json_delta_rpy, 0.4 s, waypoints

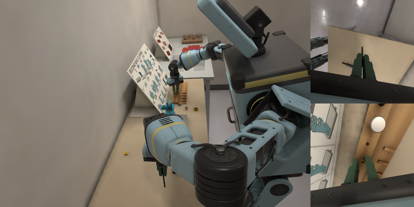R 394 -649 40, 0 0 -100, -87 -50 0, 18. L 367 270 220, 0 0 -100, 100 0 0, 5. Base. Camera 243 826 851, 18 -84 -52, -98 -15 -11

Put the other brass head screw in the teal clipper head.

{"right": {"position": {"x": 0.0, "y": 0.0, "z": 4.0}, "grip": 0.00}, "left": {"position": {"x": -0.1, "y": 0.6, "z": -0.5}, "grip": 0.00}, "base": {"forward": 0.0, "left": -0.3, "turn_left": 0.0}}
